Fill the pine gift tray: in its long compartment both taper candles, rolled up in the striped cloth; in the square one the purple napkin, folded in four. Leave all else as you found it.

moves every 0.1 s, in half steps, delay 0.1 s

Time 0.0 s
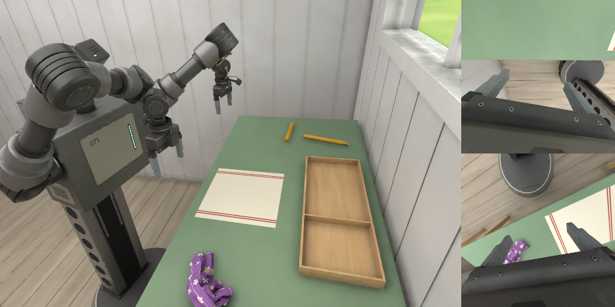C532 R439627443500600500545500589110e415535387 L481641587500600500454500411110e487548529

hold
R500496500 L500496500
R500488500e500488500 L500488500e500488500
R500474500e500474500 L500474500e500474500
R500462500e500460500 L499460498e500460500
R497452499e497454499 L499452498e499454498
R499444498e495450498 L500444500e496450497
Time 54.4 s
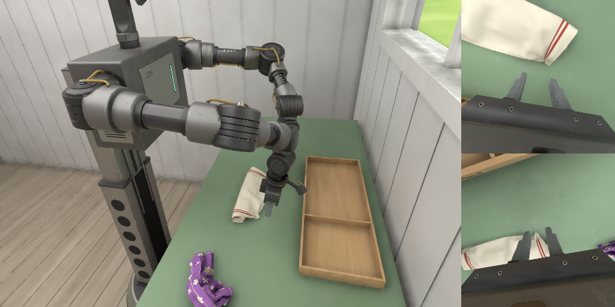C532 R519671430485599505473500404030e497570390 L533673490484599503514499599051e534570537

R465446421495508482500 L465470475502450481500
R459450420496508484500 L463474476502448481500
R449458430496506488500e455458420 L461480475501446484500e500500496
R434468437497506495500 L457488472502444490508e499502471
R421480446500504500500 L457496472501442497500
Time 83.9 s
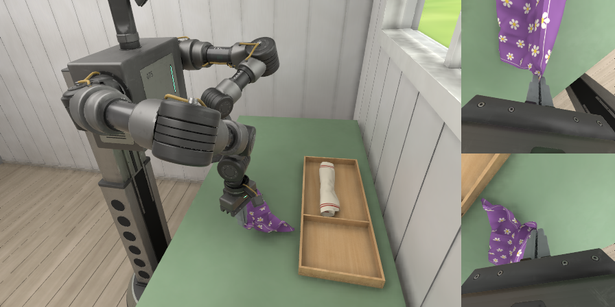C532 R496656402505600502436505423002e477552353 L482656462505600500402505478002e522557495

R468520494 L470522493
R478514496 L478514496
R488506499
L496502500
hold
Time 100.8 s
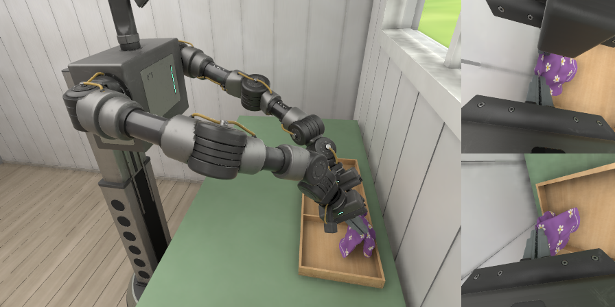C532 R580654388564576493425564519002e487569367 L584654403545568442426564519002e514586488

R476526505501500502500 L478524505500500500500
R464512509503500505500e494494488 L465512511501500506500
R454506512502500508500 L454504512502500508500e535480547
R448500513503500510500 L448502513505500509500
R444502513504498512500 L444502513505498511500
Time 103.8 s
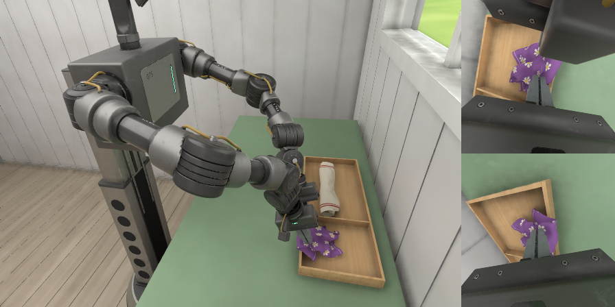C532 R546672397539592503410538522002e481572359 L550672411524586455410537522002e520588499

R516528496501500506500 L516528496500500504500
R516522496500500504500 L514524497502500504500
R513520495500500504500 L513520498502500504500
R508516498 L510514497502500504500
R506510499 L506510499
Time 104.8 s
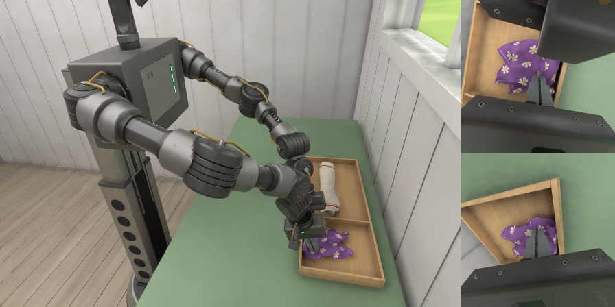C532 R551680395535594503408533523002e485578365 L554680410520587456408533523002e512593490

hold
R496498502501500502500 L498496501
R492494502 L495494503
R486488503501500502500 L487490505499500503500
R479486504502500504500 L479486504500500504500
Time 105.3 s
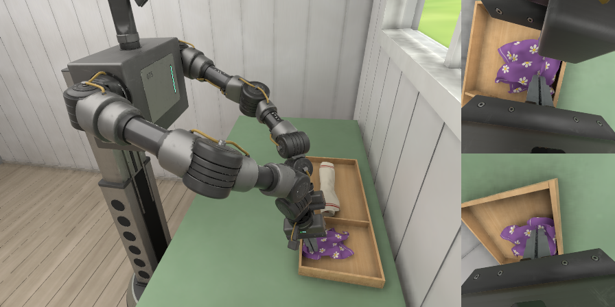C532 R550679396534594504408532523002e484578365 L554679410520587456408533523002e513593491

R478486505504500507500e502482495 L478486505502500508500
R479490506504500512500 L478490505504500512500
R485500505504500516500 L484498504504500516500
R490508503505500520500 L490510503505500520500
R496516500505500520500 L493524504506500521500
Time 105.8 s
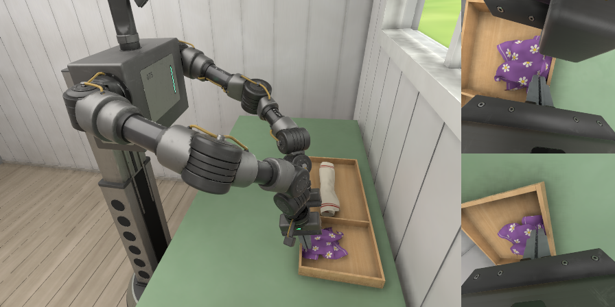C532 R545677397526596506406524524002e485575364 L549677411512590457406524523002e515591493

R497518499505500518500 L496522502505500518500e440506425
R498516501502500513500 L501510497501500511500e455504447
R498510501502500508500 L503502496501500506500e473504473
R499506503 L500502500e490504489
L501502502
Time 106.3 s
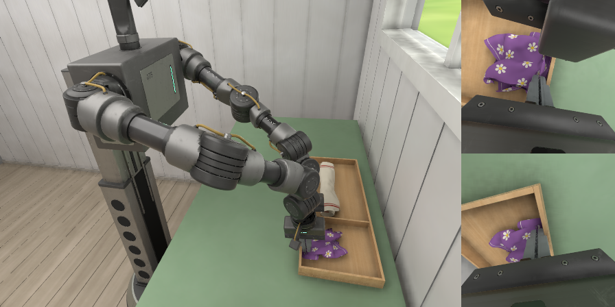C532 R545681397515598510404512524002e488577370 L549681411502592460404512524002e504592480

hold
hold
hold
L498500501
hold
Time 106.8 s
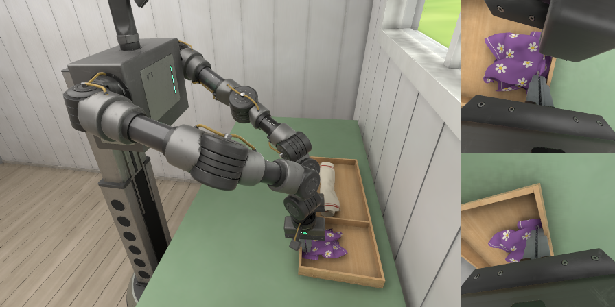C532 R545681397515598510404512524002e488577370 L549681411502592460404512524002e504593479

R500496500 L501496502
R502490499497500499500 L501490502499500498500e523486520
R504478498496500496500 L502480499498500496500e541472537
R504466500496500493500 L504468500496500493500e552468550
R504458500496500493500 L503458501495500494500
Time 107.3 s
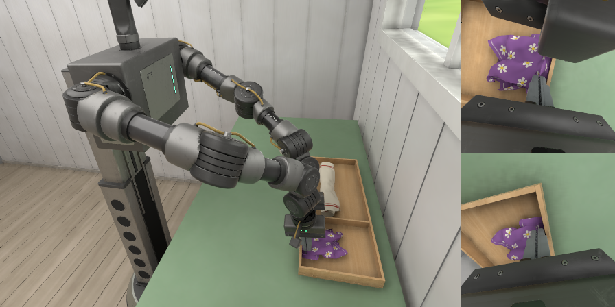C532 R545678396516598508404514524002e488576370 L549679411503591459404514524002e508590483

R504452500496500493500 L502450499495500494500
R500448500496500493500 L500446500497502495500
R497442499 L496442502497502495500
R492442502499500498500 L492440502
R491440505 L487440502
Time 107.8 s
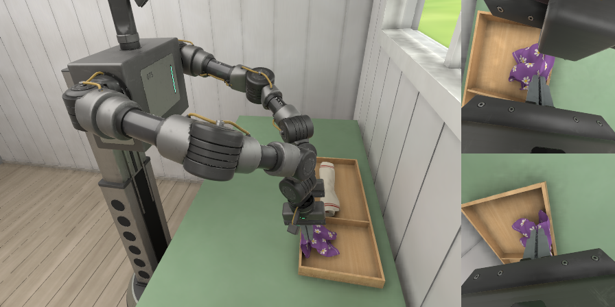C532 R545666396522597505405520524002e486568365 L549666411508590456405520524002e519581493

R482442505 L482442505
R472446507 L472446507
R460452509501500502500e483458480 L460454509502500504500
R452458511500500504500e484460481 L452458511e514472524
R445468512501500506500 L446468514501500506500e513476521
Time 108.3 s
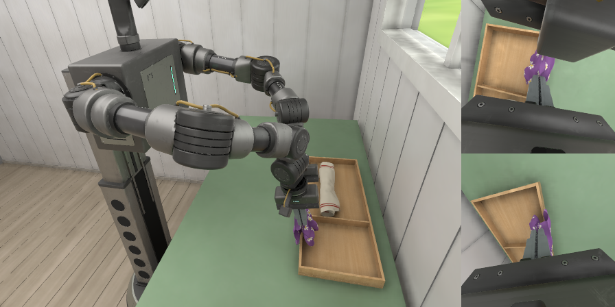C532 R539653398522597505405520524002e483558360 L542653413507590456405519524002e524573500

R448474513501500506500 L448474513501500506500
R446492514501500506500 L446492514501500506500
R453498513501500506500 L452498511501500506500
R460504509 L462504510
R472504507502500504500 L471504506
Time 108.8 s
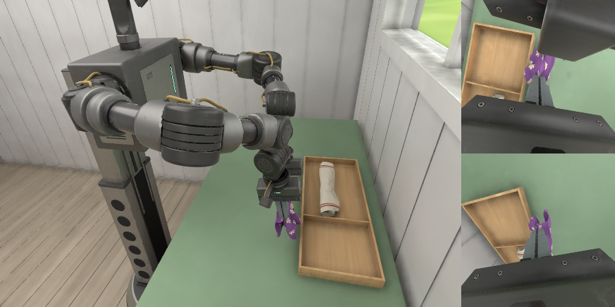C532 R526649401517598506404515524002e479554356 L530649416503590457404515524002e526570505

R486502503 L484502504501500502500
R494500501
hold
hold
hold
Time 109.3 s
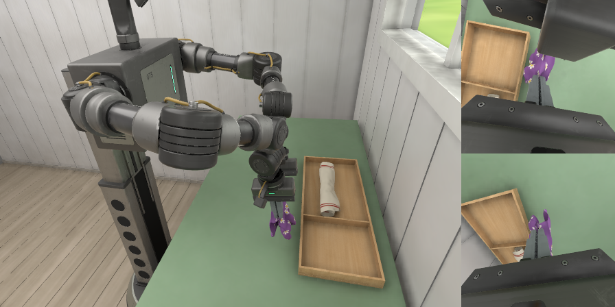C532 R524649402516598507404514524002e478554354 L527649417503591458404514524002e527571506

hold
hold
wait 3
R499500503 L498498501
R497500504 L497498504 B502500499
R494500505 L493500504 B504500498
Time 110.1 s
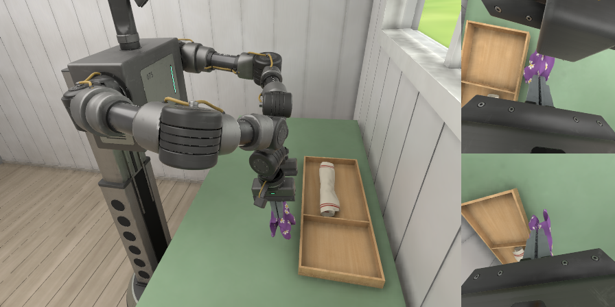C532 R524649402516598507404514524002e478554354 L527649417502591458404514524002e527571506

R489500505500498500500 L491500505 B506500496
R488500506 L488502506 B507500495
R484500508 L485500510 B509500495
R484500513500498500500 L482500514500498500500 B511500494
R481500516 L481500516 B512500493
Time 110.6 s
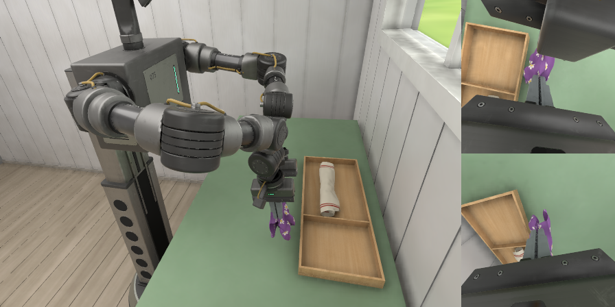C532 R523649401516598507404514524002e479554352 L527649416502591458404514525002e530571505

R482500518 L480500517500498500500 B513500492
R478500518500498500500 L478500518500496500500 B514500492
R477500521501496502500 L475500522 B515500491
R478500522501496502500 L476500523 B516500491
R477500525500496500500e506494508 L474500524500498500500 B517500491
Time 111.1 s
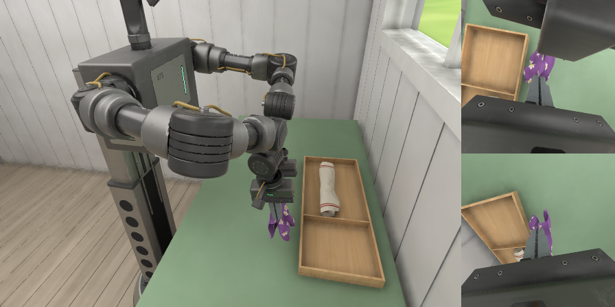C532 R523649400516599507404514525002e483554349 L526649415502590457404514525002e539572503

R477500525500496500500 L474500524501496502500e505494509 B517500491
R477500525500496500500 L474500524501494502500e505494509 B517500490
R476498523500496500500 L474498524e502498508 B517500490
R476500523500496500500 L472502525500496500500e504502512 B517500490
R477500525 L477500525e503500510 B516500491
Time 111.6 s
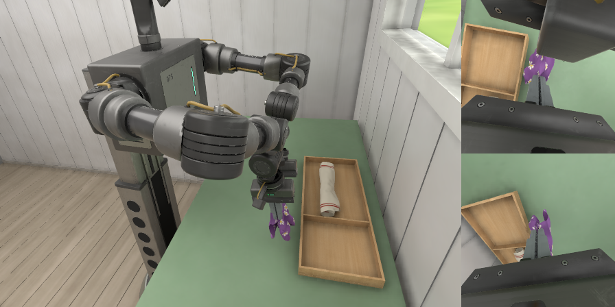C532 R523649400516598506404514525002e489553346 L526649415502591458404513525002e550572499

R479502524500496500500 L480500526500496500500e502502508 B515500491
R480498526500496500500 L479498524500496500500 B515500491
R480498523500496500500 L478500522500496500500 B514500492
R483500520500496500500 L481500521 B513500493
R487500518 L486500521500498500500 B511500494
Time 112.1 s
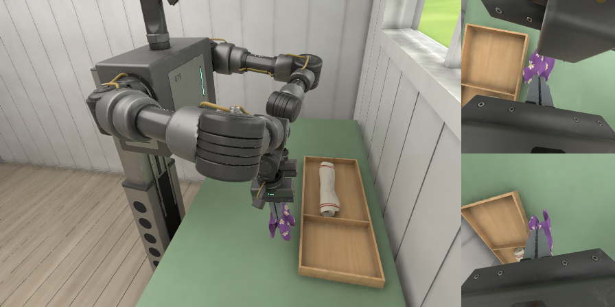C532 R523649401516598506404514525002e495553344 L527649415502590457404514525002e558573494

R488500517500496500500 L487500518500496500500 B510500494
R490500516 L488500515 B508500495
R491498513 L491498513 B507500496
R495498512500498500500 L495500512500498500500 B505500498
L497500508
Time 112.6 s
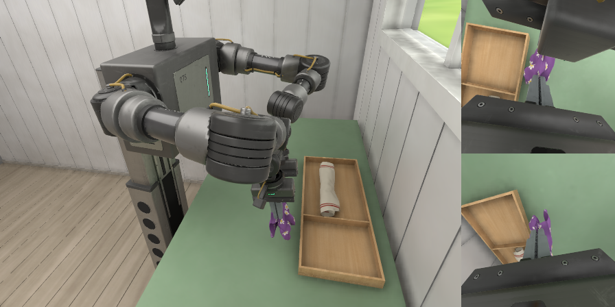C532 R523649401516598507404514525002e499554344 L527649416502590457404514525002e564573491

R501500506 L498500505500498500500
R500500504500498500500 L500498504
R502500504 L500498504
L501500502
hold
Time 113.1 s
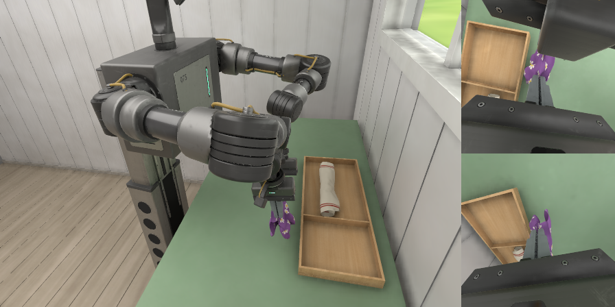C532 R524649402516598507404514523002e500554344 L527649417503590457404514524002e565573492

hold
hold
R498498501
hold
hold
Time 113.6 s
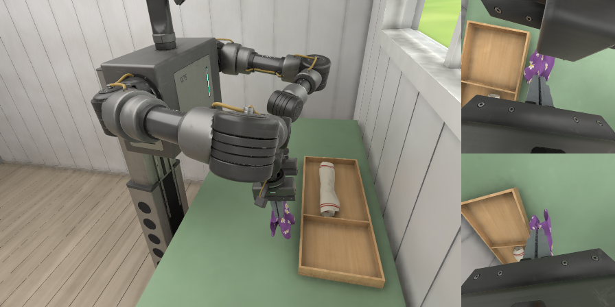C532 R524649402516598507404514523002e500554344 L527649417503590457404514524002e565573492

hold
hold
R502508499 L502508499
R505516497501500502500 L508516498501500502500
R515528495 L518528495
R525536492500500504500 L525534492500500504500
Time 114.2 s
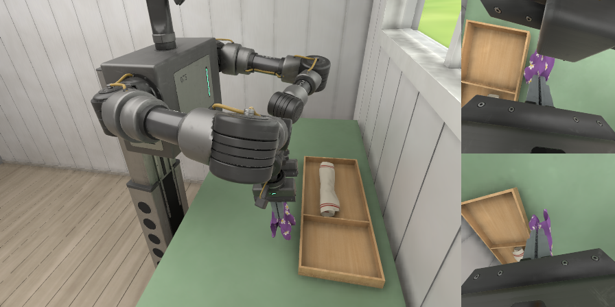C532 R524650402516598507404514523002e500555344 L528651417502591458404514524002e565574492

R535536489501500506500 L537536488500500504500
R543530487 L545530486501500506500
R548524485502500504500 L549524486
R548522485502500504500 L547520487500500504500
R548522485502502504500 L546522485500500504500
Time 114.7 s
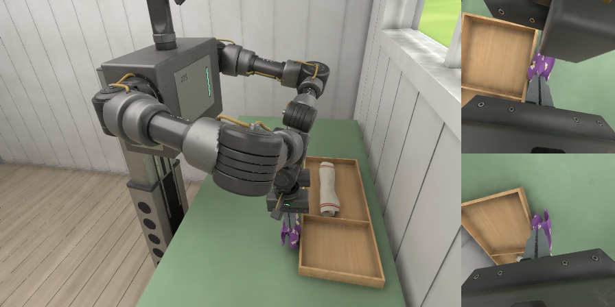C532 R533658399512599508403510523002e501561345 L537658414499591458403510524002e565580496

R546526488502500504500 L545526486500500504500
R539530489500500504500 L539532489502500504500
R533536490e515520521 L534536492502500504500
R529536492499500503500e516520523 L528536493
R528536493502500504500e516520523 L528536493500500504500
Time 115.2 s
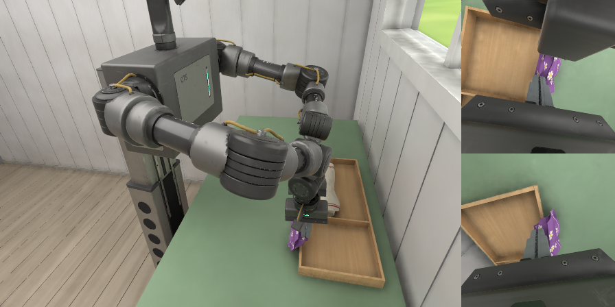C532 R544665396508599509403506524002e504566349 L548665411495591459403506524002e564584496

R529532494502500504500e514520522 L528532493
R530526494502500504500 L530526494500498504500
R532520493500500504500 L532518493502498504500
R530516494500500504500 L532514493503500505500
R524510495 L524510495
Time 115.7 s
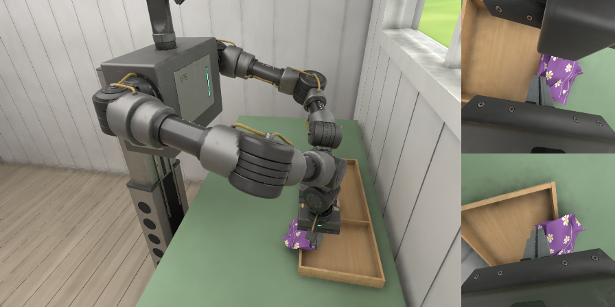C532 R551673394504599510403502524002e508571355 L555673409492591460403502524002e562587494

R518504495501500502500 L516506496
L508502498
hold
hold
R500500500
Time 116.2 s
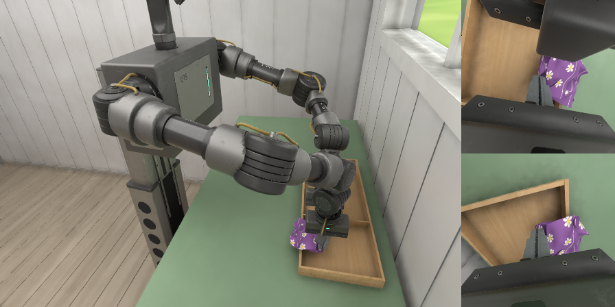C532 R555674393502599510403500524002e510572358 L559674408491591461403500524002e562588492

hold
R502500499 L503500501
R506500499 L508500498501500502500
R516500496501500502500 L516502496
R527502495 L526502494500500504500
R534502492499502503500 L535502494
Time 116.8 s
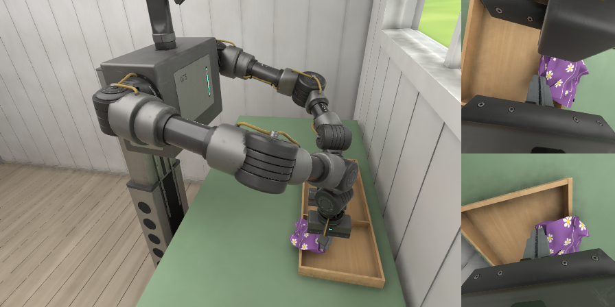C532 R557674393502599511403499524002e510572359 L561674407490592461403500524002e561588491

R538504492499500503500 L538502492500498504500
R538504492499500503500 L538504492
R536508491502500504500 L537506493501498502500
R533508490 L534508492501500502500
R529512492499500503500 L529512492502500504500
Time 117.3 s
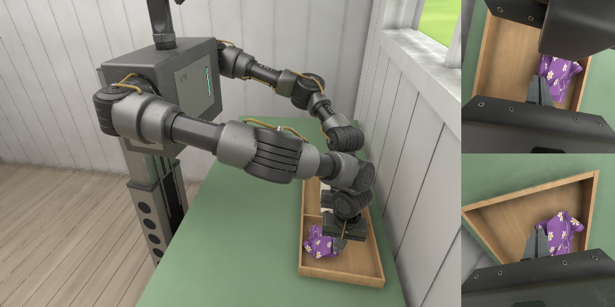C532 R566676390499599511403496524002e514575368 L570676405487591461403496523002e559587486

R526514494499500503500 L525514492
R522516495 L522516495501500502500
R520516495501500502500 L521518496501500502500
R518516495499500503500 L518518495
R514514497 L512514496501500502500e475508468
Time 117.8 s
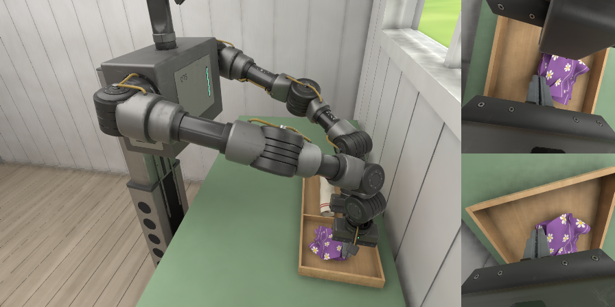C532 R572679389497599512403494524002e518580380 L576679404485591462403494524002e553589477

R511508499 L510508497e482506478
R506506499500500500500 L506504499
R502502499
hold
hold
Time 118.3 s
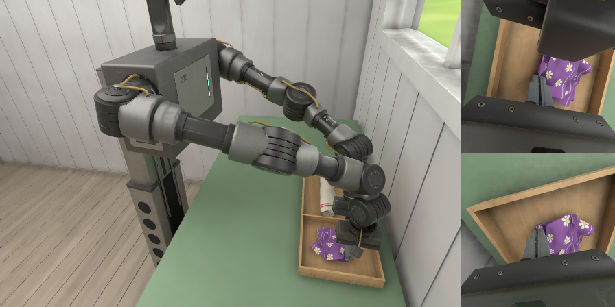C532 R574681388496599511403493524002e519585388 L578681403484591462403493524002e549590472

R500498500501500502520 L503498501498500501520
R504498500
R506496499500500500500 L507496501
R506494499 L507494501
R505490497 L507490501
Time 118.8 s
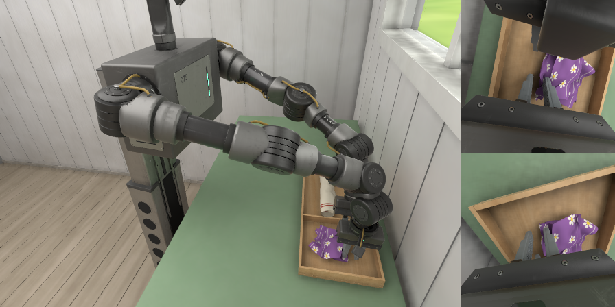C532 R575681388495599512403493524022e519586390 L579681403484591462403493524022e549591472

R505488497 L504488503
R503476496 L505480509
R503464496 L505468515
R500454496 L505456522502500499500
R496452497500500500504 L498450528504500498500
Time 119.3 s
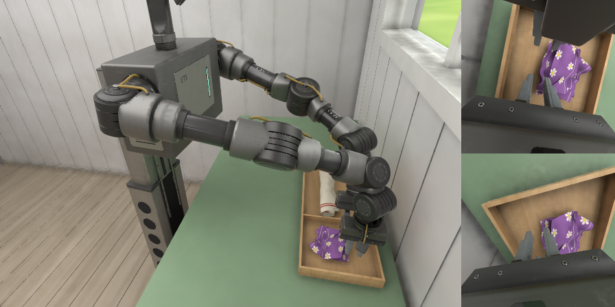C532 R576675387496599512403493524022e519582388 L580676405484591462403493524022e553587475

R488458499497500499500 L485446541505500493500
R483468502495500498500 L471444553507500487500
R479480506492500497500 L456444567511500481500
R476484510492500497507 L447444576514500479500e535454579
R474488511492500497500 L440446580515500477500e526452561
